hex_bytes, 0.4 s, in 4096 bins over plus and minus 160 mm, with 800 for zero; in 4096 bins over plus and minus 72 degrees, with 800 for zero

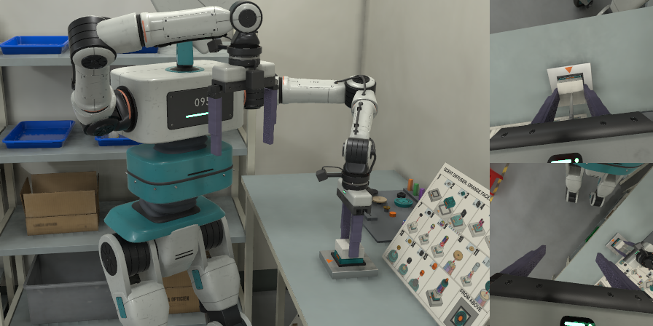R 2 348 1179, 0 100 0, 78 0 62, 128. L 279 676 1364, -1 100 0, -15 0 99, 57. Base. Camera 1514, 0 31 95, 100 -1 0

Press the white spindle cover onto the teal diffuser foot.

8008008008008008000008037FB83D8017FB7FFA42800800800
